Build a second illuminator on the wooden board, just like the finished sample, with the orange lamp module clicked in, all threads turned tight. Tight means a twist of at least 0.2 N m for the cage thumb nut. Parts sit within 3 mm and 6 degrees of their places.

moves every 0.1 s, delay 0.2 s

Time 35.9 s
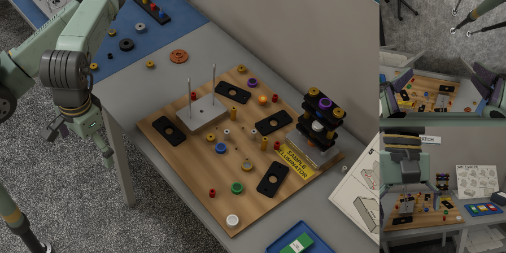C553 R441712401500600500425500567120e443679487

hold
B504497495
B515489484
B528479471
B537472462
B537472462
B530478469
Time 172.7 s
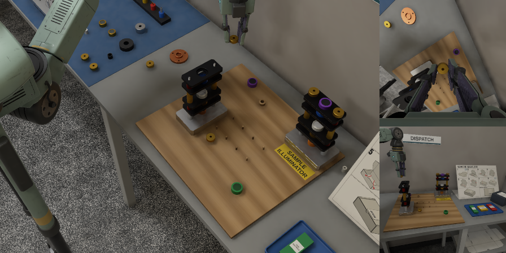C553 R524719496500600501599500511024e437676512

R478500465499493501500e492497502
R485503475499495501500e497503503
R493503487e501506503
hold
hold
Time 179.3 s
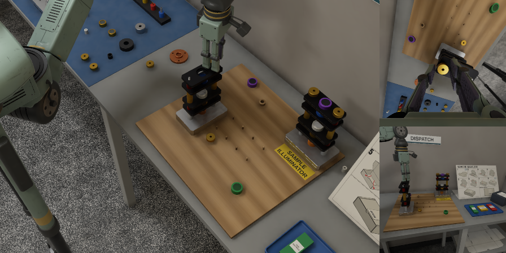C553 R512719475500600500461500408034e433677515

R500500500500441500500e500498499
R500500500500443500500e501500500
R500500500500442500500e500498499
R500500500500442500500e502503501
R500500500500441501500e500499499
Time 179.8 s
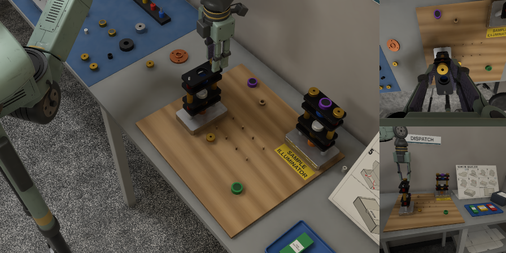C553 R512719475500600500560500420034e432676515

R500500500500441500500e502502500
R500500500500442500466e499497499
R500500500500441500500e499498500
R500500500500446500500e499497499
R500500500500465500500
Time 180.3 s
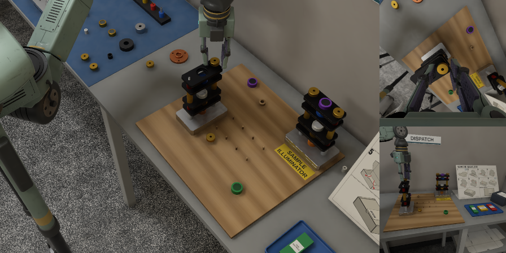C553 R512719475500600500599500510033e433676515

R501500500500489500500
R501500500500520500500
R501500500500545500500
R501500500500558500500
R501500500500561500500
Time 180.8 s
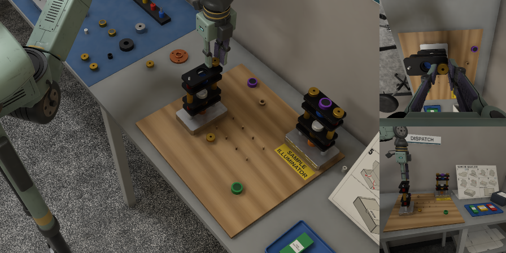C553 R512719475500600500587500549024e433676514

R501500500500561500500
R501500500499560500500
R501500500499560500500e505511502
R501500500500560500500e500501500
R501501500500559500500e499498500
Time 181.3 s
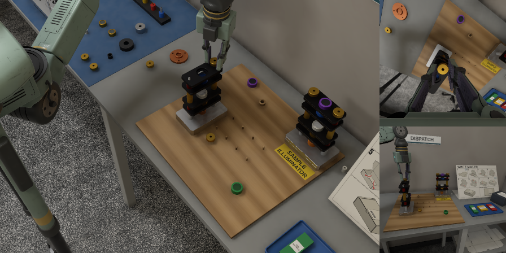C553 R512719475500600500587500451024e436685517

R501501500500560500500e498497500
R500501500500561500500e499499500
R500501500500560500500e502503500
R500501500500559500500e500501500
R500501500500559500500e501501500
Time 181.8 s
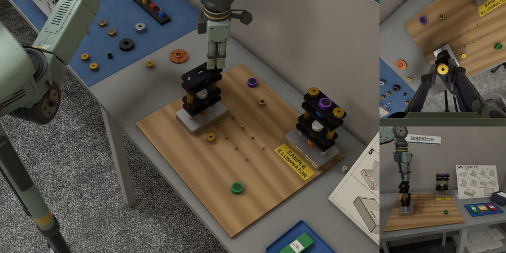C553 R512719475500600500500500400024e436685517

R500501500500559500500e498498500
R500501500499560500500
R500501500500559500500e499499500
R500501500500559500500e500500500
R500501500500558500500e498495499
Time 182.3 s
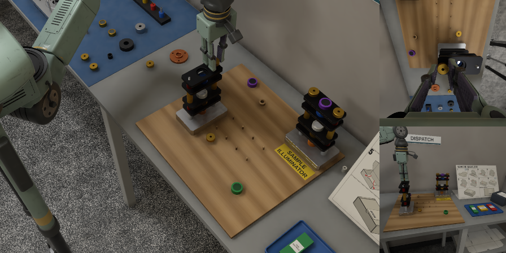C553 R512719475500600500413500450024e437685517

R500501500500560500500
R500501500500559500500e500500500
R501501500500559500500e500499500
R500501500500560500500e501501500
R501501501500559500500e500500500
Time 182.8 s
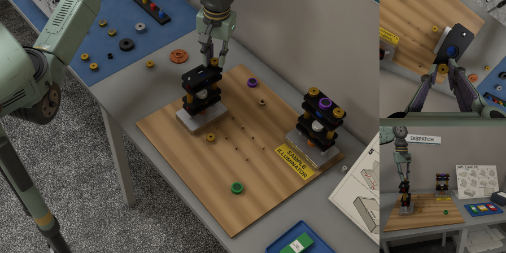C553 R512719475500600500413500549024e437685517

R501501501500559500500
R501501500500555500500
R501501500500535500500
hold
R501501500500503500500
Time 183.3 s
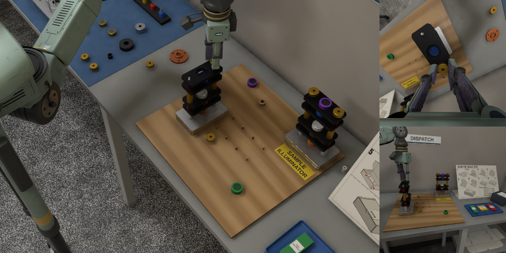C553 R512719475500600500489500599024e438687517

hold
hold
R501501500500499499510
hold
hold
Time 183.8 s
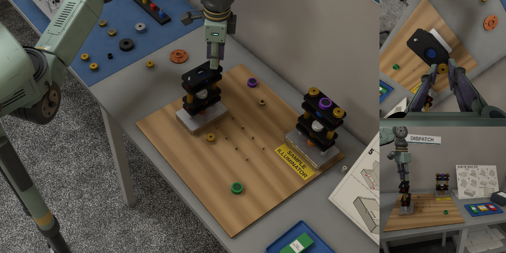C553 R512719475499600500512500599024e438689517

hold
R500499500500496500500
R500499501500477501500
R500500501500455501500
R500500500500443500500
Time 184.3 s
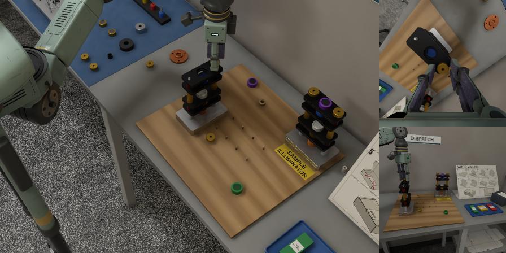C553 R512719475500600500509500600034e438689518

R500500499500442499500e490479496
R500500500500442500500
R500500500500441500500
R500500500500440500500e495488496
R500500500500440500500e497493498
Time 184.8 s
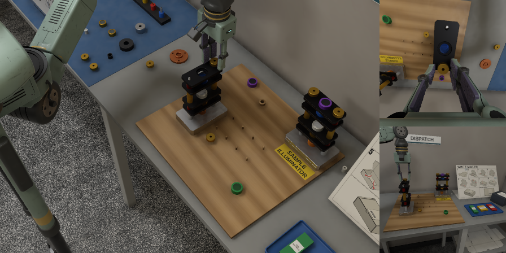C553 R512720475500600500427500568034e434680516

R500500500500441500500e499499500
R500500501500441500500e499499500
R500500500500441500500e501504501
R500499500500441500500e499499500
R500500500500441500500e500502501
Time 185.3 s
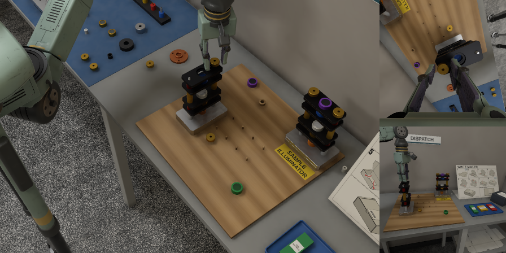C553 R512720475500600500402500480034e433676515

R500500500500441500500e498497499
R500501500500441500500e501501500
R500499500501441500500e500500500
R500500500500440500500e502504501
R500500500500441500500e499499500
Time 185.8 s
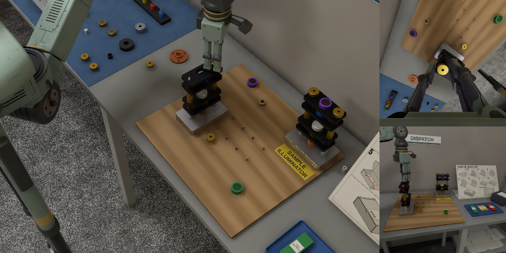C553 R512720475500600500467500406034e433676514

R500500500500440500500e500500500
R500500500500442500500e499497499
R500500500500442500500e500501500
R500500500500442500500e499497499
R500500500500441500500e501500500
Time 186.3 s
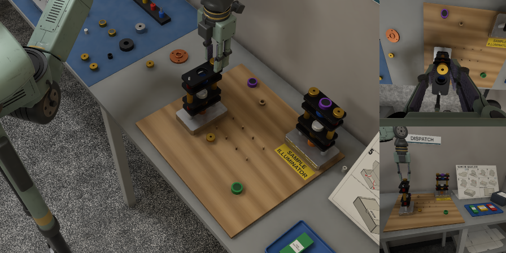C553 R512719475500600500573500432034e433676515

R500500500500440500466e500499500
R500500500500440500500e498495498
R500500500500444500500e497492497
R500500500500465500500
R501500500500489500500e502504501
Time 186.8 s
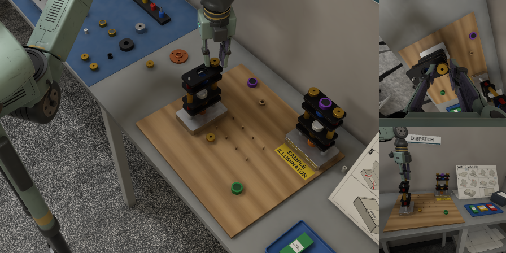C553 R512719475500600500596500529027e432675514

R501500500500521500500e507517506
R501500500499545500500
R501500500499558500500e507516505
R501500500500561500500
R501500500500560500500
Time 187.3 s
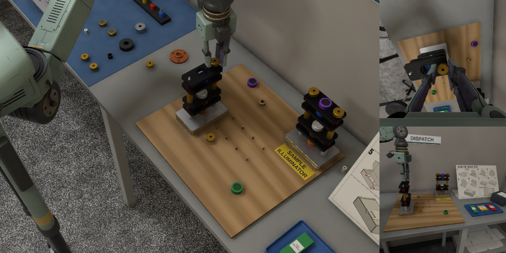C553 R512720475500600500591500540024e434679515

R501500500500560500500
R501500500499559500500e505511502
R501500500499559500500e500500500
R501500500500559500500
R501500500500559499500e497496500
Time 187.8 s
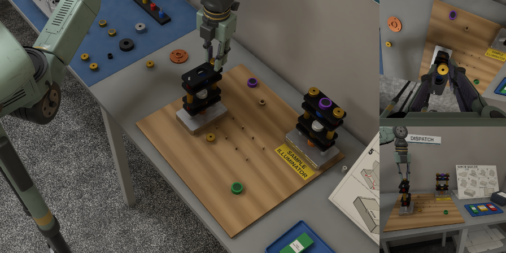C553 R512720476500600500573500432024e437686517

R500500500500560499500
R500500500500560500500e498498500
R500500500500559500500e500500500
R500500500500560500500e499496499
R500500500500559500500e500499500
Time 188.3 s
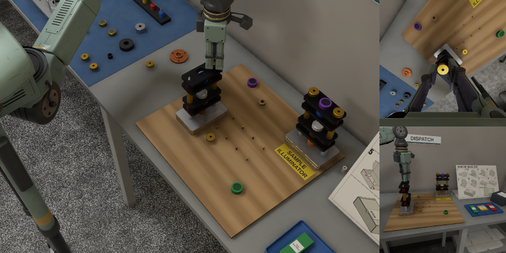C553 R512720475500600500479500402024e437686517

R500500500500559500500e501502500
R500500500500560500500e500500500
R500500500500559500500
R500500501500560500500e500497499
R501500501500559500500
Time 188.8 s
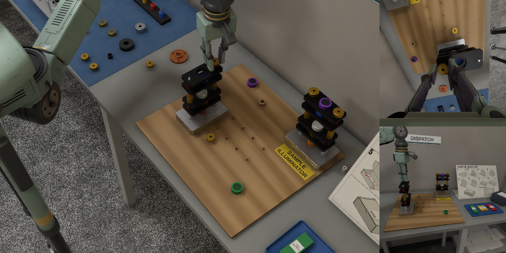C553 R512720475500600500405500469024e436685517

R501500501500559500500e498495499
R501500501500558500500
R501500501500559500500e499497499
R501500501500560500500e500499499
R501500501500559499500
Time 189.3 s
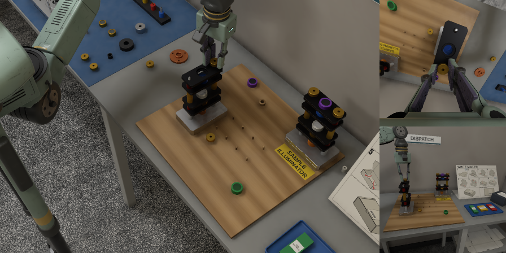C553 R512720475500600500426500567024e437686517

R501500501500556499500e502507502
R501500501500536499500
R501500500500515499500
hold
hold
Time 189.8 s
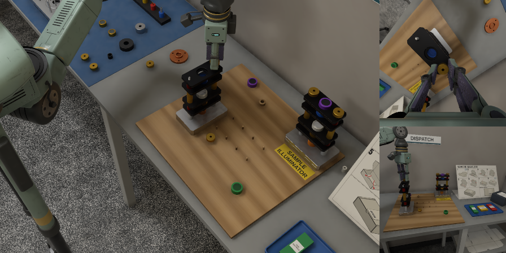C553 R512720475500600500510500600024e437687517

R502500501500499500510
R502499501500496500500
R502499501500476500500
R500500500500455499500e492483497
R499500500500444500500
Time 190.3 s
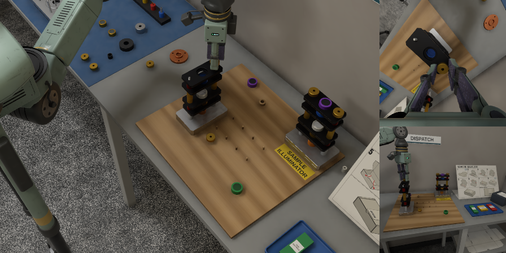C553 R512720476499600500511500599029e438687517

R500500500500441500500
R501500500500440500500
R500499500500441500500e495487496
R499499500500440500500e497493498
R500500500500441500500e499499500
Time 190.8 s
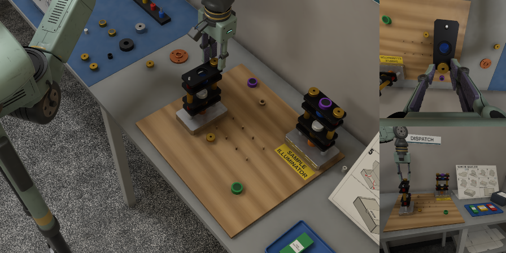C553 R513720475500600500427500569034e434678515

R500501500500442500500e499499500
R500500500500441500500e501503501
R500500500500440500500e500500500
R500500500500441500500e501503501
R500500500500440500500
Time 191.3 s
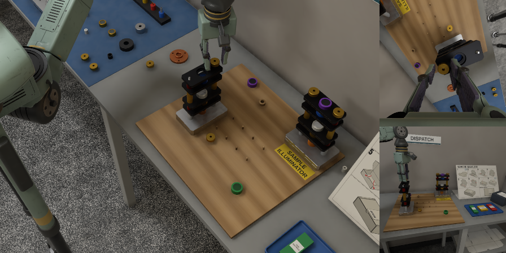C553 R512720475500600500404500471034e433677515

R500500500500441500500e500501500
R500499500500441500500e499498499
R500500500500441500500e501503501
R500500501500441500500e500499500
R500501500500442500500e502503501
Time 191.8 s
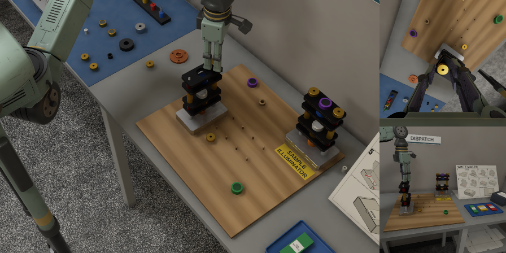C553 R512720475500600500477500403034e433677515

R500500500500442500500e500499500
R500500500500441500500e501501500
R499499500500441500500e499497499
R499500500500441500500e500500500
R500500500500441500500e500497499
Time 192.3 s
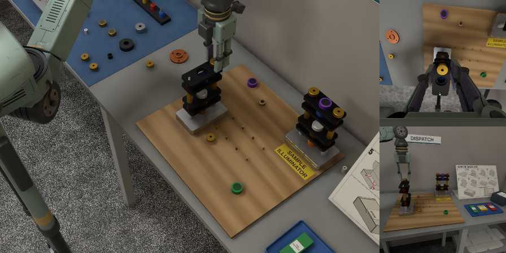C553 R512720476500600500573500431034e433677515

R500501500500442500466e501501500
R500500500500440500500
R500500500500444500500
R500499500500463500500
R502499500500490500500
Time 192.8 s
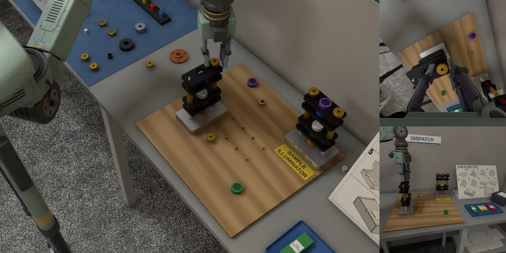C553 R512720475500600500596500528029e432675514

R502499500499521500500e505511504
R502499500499545499500
R502499500499558499500
R502499500500561499500
R501499500500560499500
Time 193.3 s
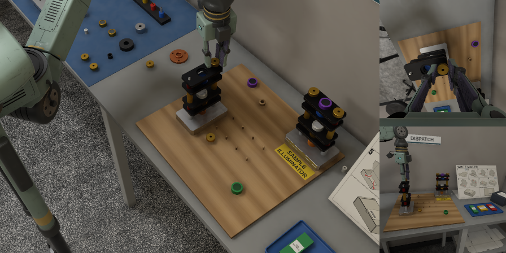C553 R512720476499600500595501531024e432675514

R501499500500561499500e510523506
R501499500500559500500e506513503
R501499500499561500500e503506501
R501499500499561500500e500503501
R501499500500559500500e500500500
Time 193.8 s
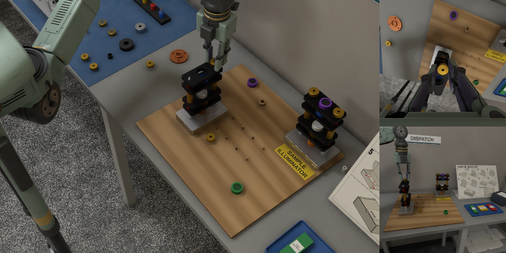C553 R512720476500600500575501433024e436685517

R501500500500560499500
R500500500499559500500e499499500
R500500500499558500500
R500500500500558500500e498495499
R500500500500559500500
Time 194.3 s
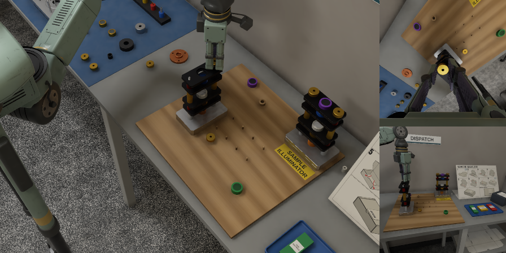C553 R512720475500600500478500403024e437686517

R500500500500560500500e499498500
R501500501500559500500e500500500
R501500501500559500500e501501500
R501500501500560500500e500500500
R501500501500559500500e499499500
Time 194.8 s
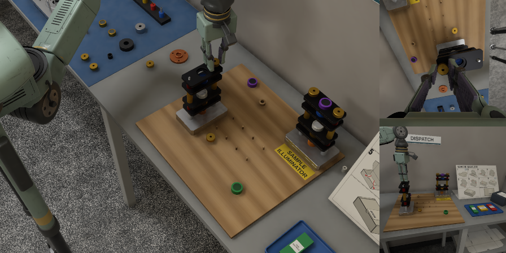C553 R512720475500600500405500469024e437685517

R501500501500559500500e499496499
R501500501500559500500
R501500501500560500500e500498499
R501500501500558499500
R501500501500558499500e499499500
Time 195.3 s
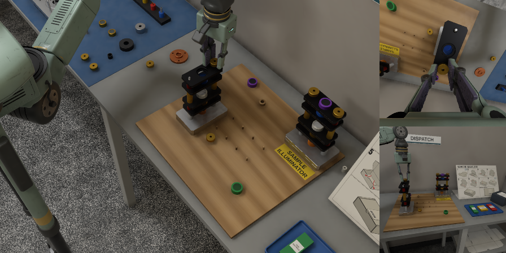C553 R512720475499600500427500568024e437686517

R502500501500555499500e499498500
R502500501500536499500
R502500501500514499500
hold
hold
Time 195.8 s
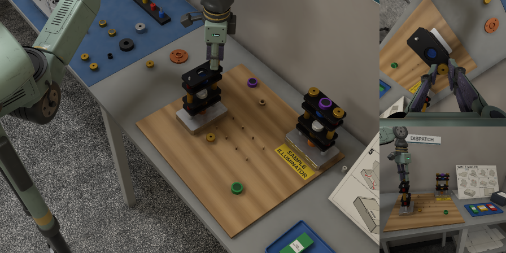C553 R512720475499600500510500600024e437686517

R502499501500500500510
R502499501500496500500
R502499500500478499500
R500500500500458499500
R500499500500446500500
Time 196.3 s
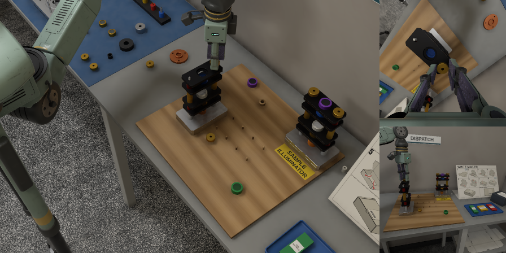C553 R512720476499600500511500599030e437685517

R500500500500444500500e491479494
R500500500500445500500
R500500500500445500500e496491497
R500499500500446500500e499497499
R501500500500444500500e501503501
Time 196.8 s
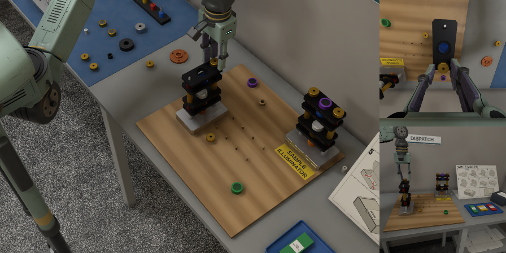C553 R512720476500600500431500573034e433677515

R500500500500444500500e499499500
R500500500500444500500e501503501
R500500500500446500500e499498500
R500500500500445500500e501503501
R500500500500445500500
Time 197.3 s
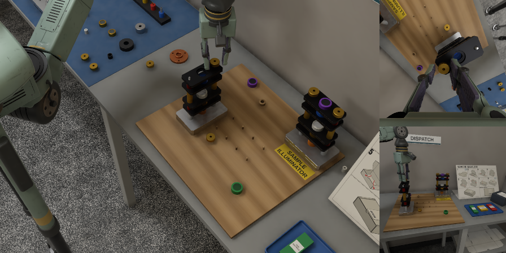C553 R512720476500600500401500484034e433677515

R500500500500444500500e499500500
R500499500500445500500e499498500
R500500500500445500500e501503501
R500501501500444500500e500500500
R500501500500445500500e500502501
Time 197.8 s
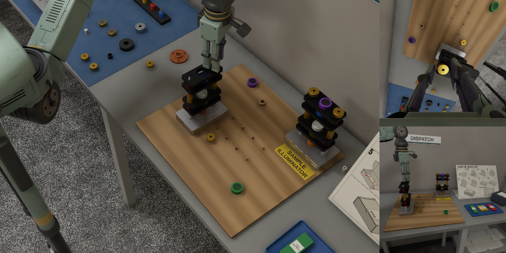C553 R513719475500600500458500409034e433676514

R499500500500446500500e500499500
R499500500500446500500e501501500
R500500500500444500500e500499499
R500500500500445500500e501501500
R500499500500445500500e501499499
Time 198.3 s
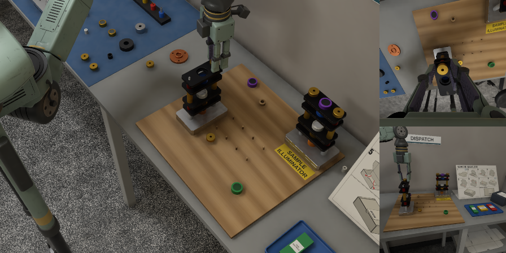C553 R512720476500600500544500410034e433677515

R500500500500445500466e500498499
R500500500500445500500e501501500
R500500500500449500500e502503501
R501500500500466500500
R502500499500490500500
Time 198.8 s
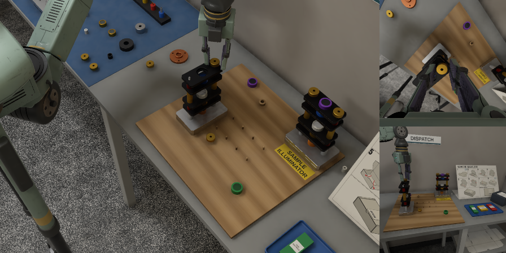C553 R512720476500600500600500495028e433676515

R502500499500519500500
R502500499499541499500
R502500500499553499500e505513504
R502500500499556499500
R502500499500557499500
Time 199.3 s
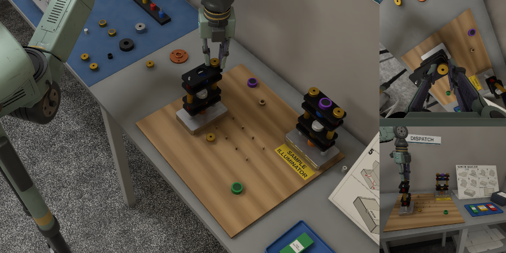C553 R512720476499600500600501498024e434679515

R502500499500556499500
R501500500499557500500e505511502
R501500500499557500500e500502501
R501500500499556499500e499499500
R501500500500556499500e499501501
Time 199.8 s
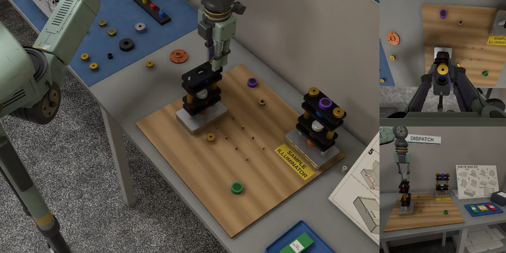C553 R512720476499600500554501416024e437685517

R501500500500556500500e499499500
R501500500500554500500
R501500500500555500500e499498500
R501500501499555500500e500500500
R501500501499555500500e498498500
